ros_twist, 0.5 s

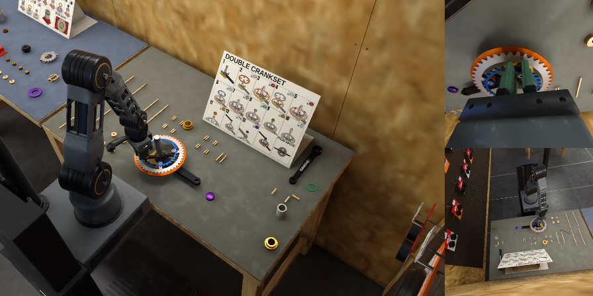R 325 67 73, 0 0 -100, 27 96 0, 14. Base. Camera -278 -723 1273, 51 36 -78, 58 -82 0

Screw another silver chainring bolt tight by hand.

twist: {linear: {x: 0.004, y: 0.009, z: 0.000}, angular: {x: 0.00, y: 0.00, z: -0.59}}
gripper: {position: 0.000}
cmd_vel: {linear: {x: 0.000, y: 0.000}, angular: {z: 0.000}}
